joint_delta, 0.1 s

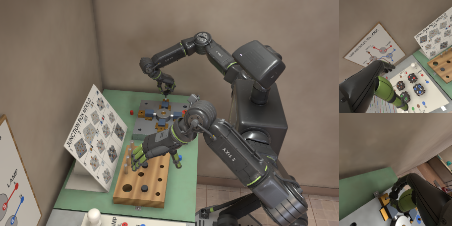R joints 109 54 -125 85 -80 110 -5, 409 -428 132, -2 -1 -100, -86 -51 2, 20, tips 14 31 124, 23 65 125, 5 66 125, -10 43 56, -22 42 51. L joints 12 114 31 102 112 -89 24, 352 389 471, 0 0 -100, -100 0 0, 96, tips 15 12 123, 21 -106 124, 4 -106 125, -13 -107 122, -28 -104 102. Torso joints 421. Base. Camera 278 1019 1173, 6 -77 -63, -99 -10 3

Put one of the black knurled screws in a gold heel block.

R497501500502498497502485t501520493i499490497m500488495r500500500l500500500 B500500500
